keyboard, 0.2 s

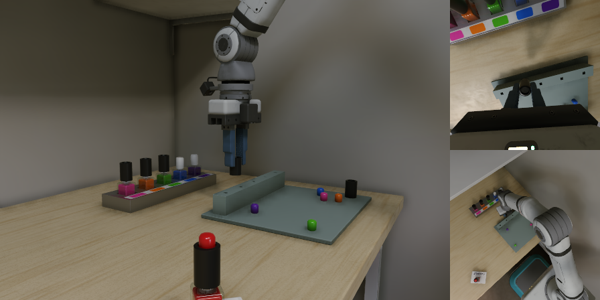R 22 132 771, 1 100 -1, 68 0 74, 23. Camera 225, 0 14 99, 100 -1 0

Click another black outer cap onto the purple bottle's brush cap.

> a23 r6 w41 x23
